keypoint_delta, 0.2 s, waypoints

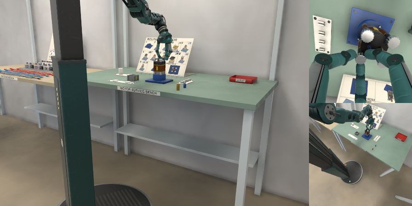R 64 164 1685, 0 100 0, -67 0 75, 20, tips 0 -18 152, 16 9 153, -16 9 152. Base. Camera 1166, 0 26 96, 100 0 0

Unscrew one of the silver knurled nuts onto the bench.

R500501500493501519507500480t500505498i492495496m506496496 B500500500
